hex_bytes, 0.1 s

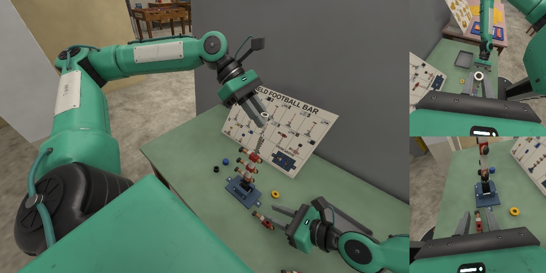R 215 524 195, -56 58 59, 72 -1 69, 36. L 145 242 315, 58 59 -56, -69 0 -73, 19. Base. Camera 607, 0 69 72, 100 0 0

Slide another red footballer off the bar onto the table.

92284A7C0800800800AD173484479B800800800DD0800800800
